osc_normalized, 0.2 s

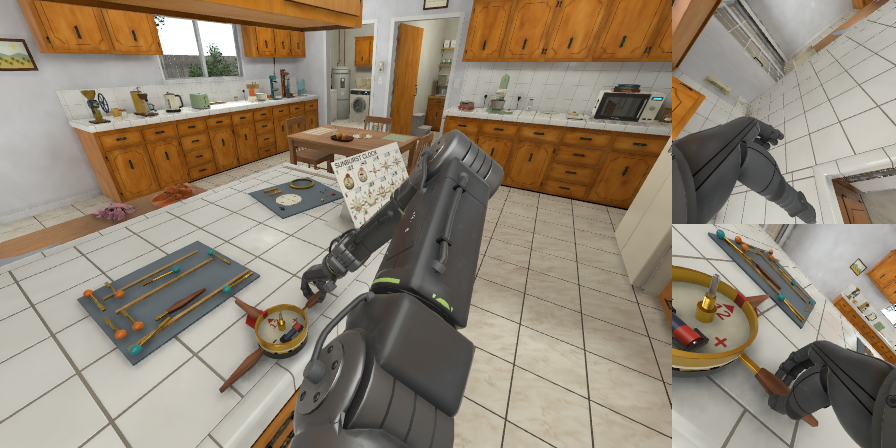R 246 -612 33, 0 0 -100, 94 -33 0, 18, tips 13 25 104, 20 55 105, 5 55 105, -8 33 49, -17 32 46. L 466 359 389, 0 0 -100, -100 0 0, 81, tips 13 10 103, 18 -89 104, 3 -90 105, -11 -90 102, -24 -88 86. Base. Head -77 30. Camera 71 -89 572, 19 -85 -50, -98 -22 0

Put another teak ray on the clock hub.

[0.006, 0.010, 0.000, 0.000, 0.000, 0.000, 0.93, 0.000, 0.000, 0.000, 0.000, 0.000, 0.000, 0.000, 0.000, 0.000, 0.000, 0.000, 0.000, 0.000, 0.000, 0.000, 0.000, 0.000, 0.000, 0.000, 0.000, 0.000, -1.00, 0.000, 0.000, 0.000, 0.000, 0.000, 0.000, 0.000, 0.000, 0.000, 0.000, 0.000, 0.000, 0.000, 0.000, 0.000, 0.000, 0.000, 0.000, 0.000, 0.000]
